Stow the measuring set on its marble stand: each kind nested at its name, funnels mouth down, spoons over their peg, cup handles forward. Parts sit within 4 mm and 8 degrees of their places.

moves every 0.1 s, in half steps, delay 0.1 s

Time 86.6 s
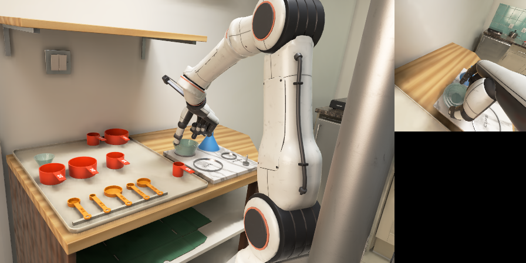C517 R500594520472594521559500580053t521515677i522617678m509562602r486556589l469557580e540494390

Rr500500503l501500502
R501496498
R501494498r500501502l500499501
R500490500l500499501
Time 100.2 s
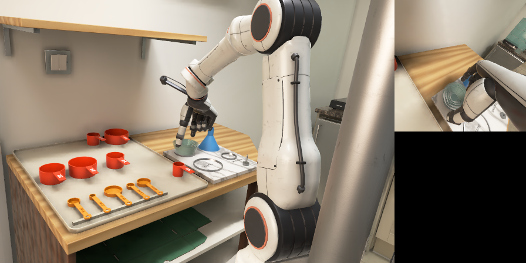C517 R500593520481598508538500593074t521501677i521632678m509562605r486557593l469556584e540495392

R497482501
R489478503
R470482508500502500500
R445490519501502503500
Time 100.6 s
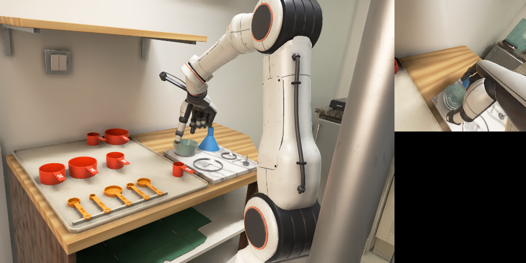C517 R498589521481598508538500593074t521501677i521632678m509562605r486557594l470555584e539495393

R418498529502504504500
R397500537502504504500
R381500541502504504500
R378500542504506505500
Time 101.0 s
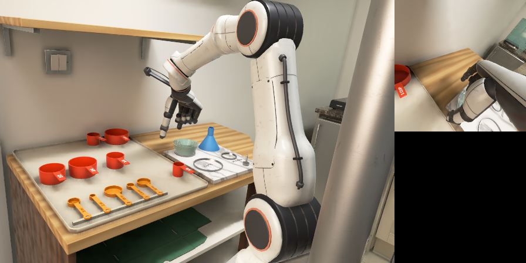C517 R482589527479597509540500592075t521501677i521632678m509562605r486557594l470555584e533498400

R381498541504506505500
R380496543506504506500
R381498541506504506500
R384502539505504508500
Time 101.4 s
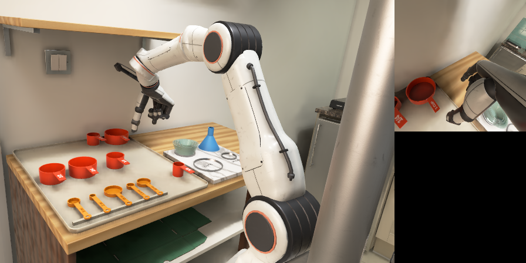C517 R455589536477597512544499590075t522501677i521632678m509562605r486557594l470555584e518509413

R397508537504504505500
R420522530504502505500
R442524519504502505500
R470518512
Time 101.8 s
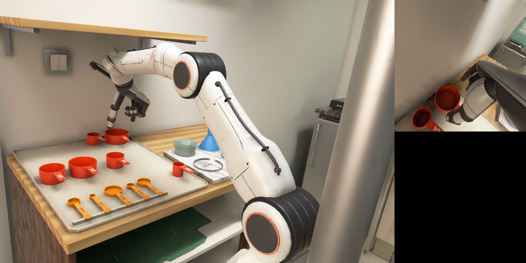C517 R433591544475596514547499588075t522501677i521632678m509562605r486557594l470555584e504526424

R487506506
R499502502
hold
hold
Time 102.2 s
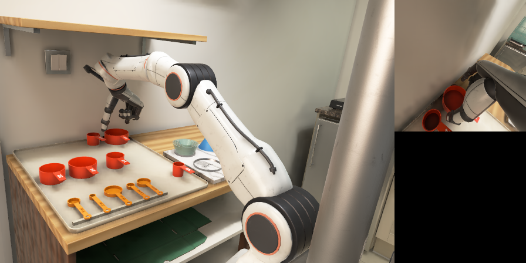C517 R428594546474595515547499588075t522501677i521632678m509562605r486557594l470555584e501530426

hold
hold
R501500498
R503504499
R503514499
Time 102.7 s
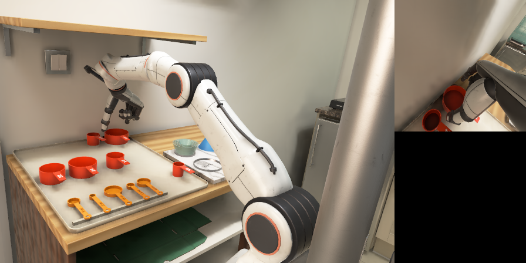C517 R428594546474595515547499588075t522501677i521632678m509562605r486557594l470555584e501530426

R503524499
R501530498
R500526500
R503518499
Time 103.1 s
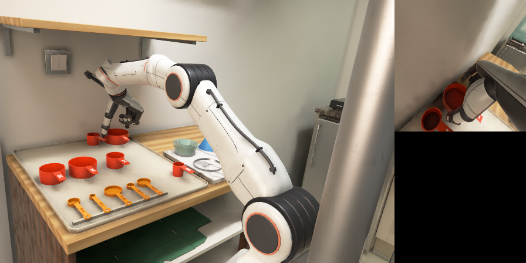C517 R428600546474595515547499588075t522501677i521632678m509562605r486557594l470555584e501531426

R503508499
hold
R501498498
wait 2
Rt500505500i501493500
hold
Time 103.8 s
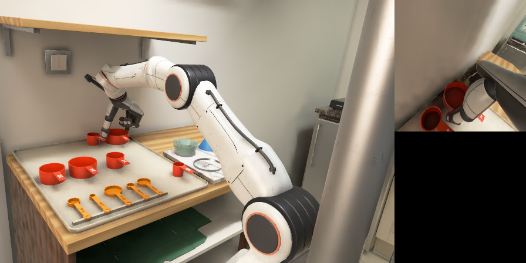C517 R428602547474595515547499588074t522501677i521631678m509562605r486557594l470555584e500531426

Rt500505500i500493500
Rt500504500i500493500
Rt500504500i500493500
Rt499500500i500499500
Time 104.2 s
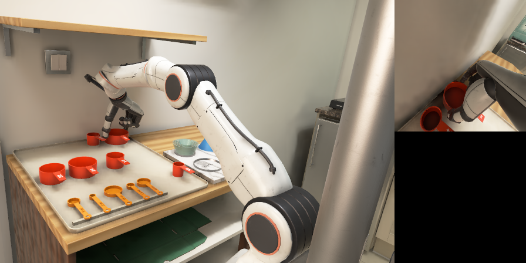C517 R428602547474595515547499588064t522507677i522622678m509562605r486557594l470555584e500531426

Rt500503500i500496500m500500499r500500499l500500499
Rt500507500i500493500m500499495r500500496l501501496
hold
Rt500508500i500492500m500500495r500500496l501501496
Rm500500495r500500496l501501497
Rr500501496l500501497
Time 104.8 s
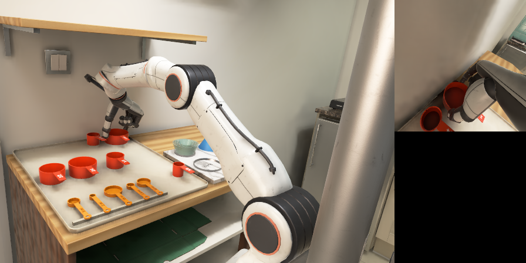C517 R428602547474595515547499588062t522508677i521621678m509561600r486557589l470556580e500531426

Rt500507500m500500496r500501496l500501497
R501492498m500501496r500501496l500501497
R502484497
R509462496m500501497r499502498l500501498
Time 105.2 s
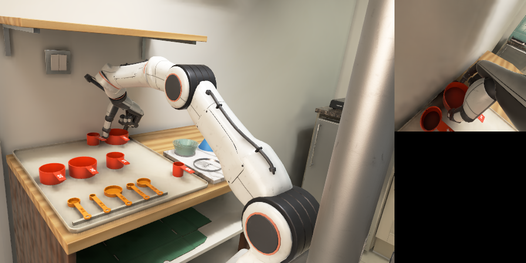C517 R428602546474595515547499588062t521508676i521621678m509562594r486558584l469558576e500531426

R518436497
R536426493
R556436487500498500500
R576458482
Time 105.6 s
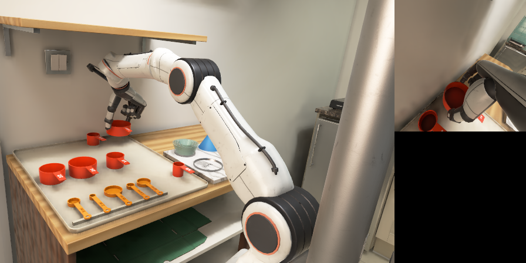C517 R432591546474595516547498588063t521508676i521621678m509563591r485559582l469559574e503526424

R588480477
R598494472498500499500
R602496465498498499500
R604492457
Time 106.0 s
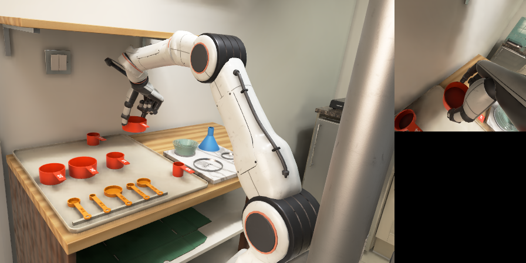C517 R450585541474595516546498589063t521508676i521621678m509563591r485559582l469559574e516512416

R607488449
R613484441497500498500
R617484434497498498500
R620490427
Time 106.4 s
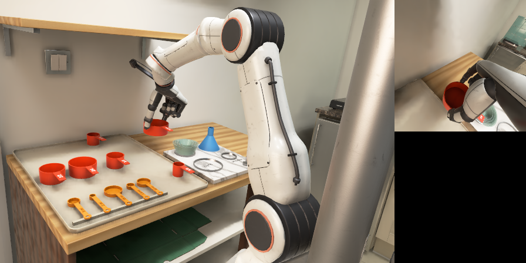C517 R473583531473595515545498589063t521508676i521621678m509563591r485559582l469559574e530500402

R623494417
R627498410
R624500411498498499500
R614512416
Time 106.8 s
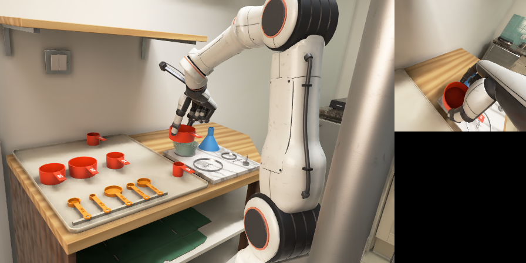C517 R499582513473595515544498590063t521508676i521621678m509563591r485559582l469559574e544493381

R593526429
R564542450
R537550473
R516544489
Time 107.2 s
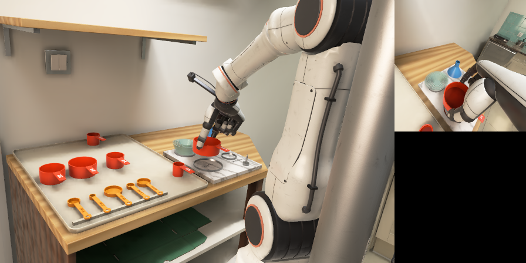C517 R521589497473595515544498590063t521508676i521621678m509563591r485560582l469559574e550492363

R505528496497500498500
R501512498
R500502500
hold
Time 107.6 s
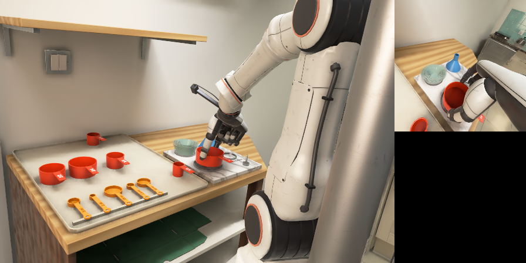C517 R522595496473595514543499590063t521508676i521621678m509563591r485560582l469559574e550492364

hold
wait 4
R502500501
hold
hold
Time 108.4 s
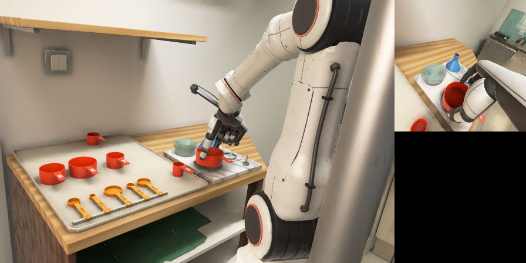C517 R522595497473595513543499590063t521508676i521621678m509563591r485560582l469559574e550492364

hold
R498502499503500499500
R497506501
R497512501
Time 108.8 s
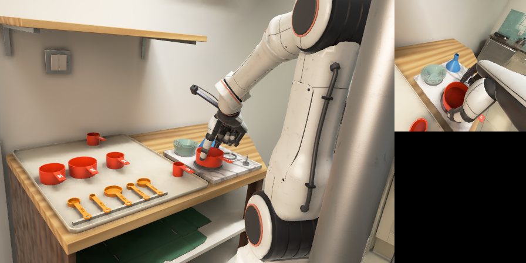C517 R522595497474595514543498590063t521508676i521621678m509563591r485560582l469559574e550492364

R498516499501500498500
R499514497
R499506497
R500502500
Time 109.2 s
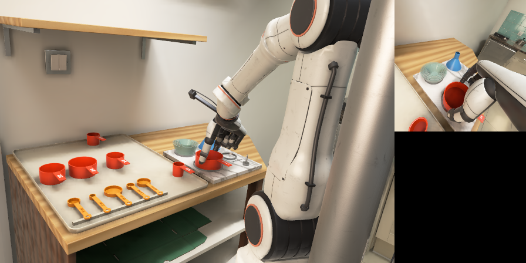C517 R521598497474596515544498590063t521508676i521621678m509563591r485560582l469559574e549492366

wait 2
Rt500505500i501494500r500501499
Rt500502500i500498500r500500499
Rt500499500i500501500r500499500
Rt500499500i500502500r500500501
Rt500498500i500502500
Rt500498500i500502500
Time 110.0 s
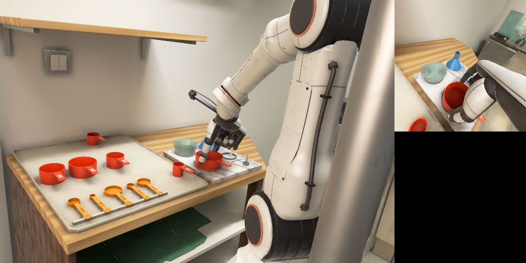C517 R521599497474596515543498590066t521505676i521623678m509563591r486560583l469559574e549492366

Rt500496500i500505500m500500502r500499502l500499502
Rt500498500i500505500m500499508r500498506l501498505
Rt500501500m500500509r500498507l500500505
Rm500500509r500499506l501498506
Rm500500506l501498504
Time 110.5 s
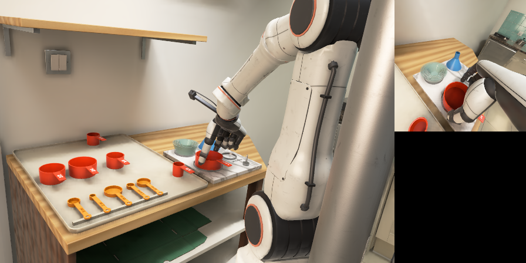C517 R521599497474596515543498590069t521504676i521628678m509562601r486557590l469557580e549492366

Rr500500503l501498504
Rm500500502r500500503
hold
R500496500
R501490498
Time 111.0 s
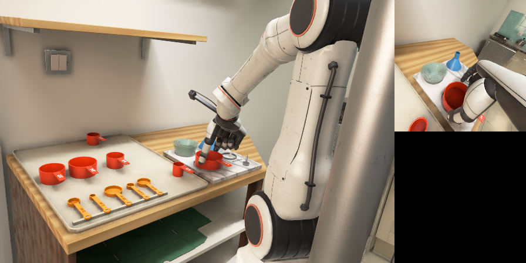C517 R521599497474596515543498590069t521505676i521628678m509562605r486557594l470555584e549492366

R499482497
R492476498
R480478495500498500500
R456486488499496497500
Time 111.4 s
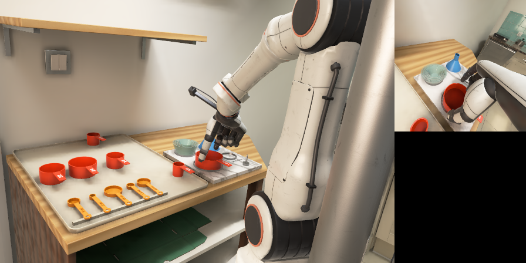C517 R520595497474595515543497590069t521505676i521628678m509562605r486557594l470555584e550492364

R431494480498496496500
R404498474498494496500
R385500467496492495500
R377500465496490495500
